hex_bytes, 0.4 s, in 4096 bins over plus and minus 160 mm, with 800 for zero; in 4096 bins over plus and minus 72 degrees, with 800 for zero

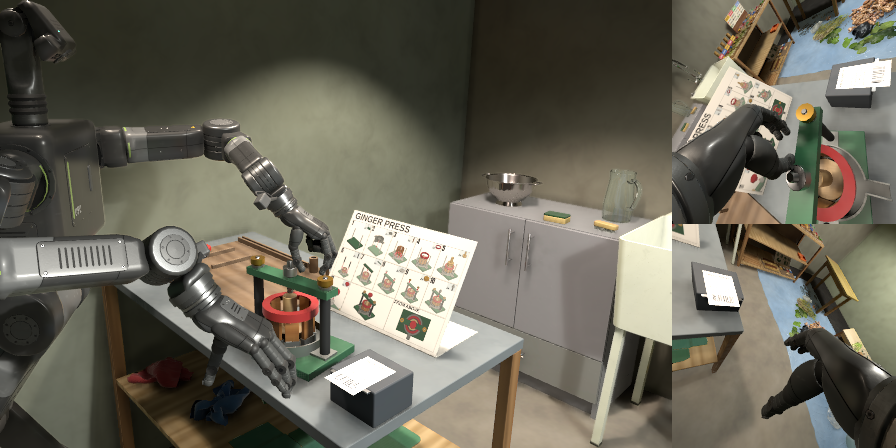R -125 445 702, 0 100 0, 100 0 -4, 96, tips 15 -12 123, 21 106 124, 4 106 125, -13 107 122, -28 104 102. L -52 429 1124, 0 100 0, -100 0 8, 30, tips 13 -27 123, 23 -73 125, 6 -73 125, -10 -40 66, -22 -39 59. Base. Camera 1434, 0 28 96, 100 -1 0

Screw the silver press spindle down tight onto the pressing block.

80080080080080080000080080080080080080080080080080080080080080080089C9158158008008009B080F83E806800800800800800800800800800800800800800800800
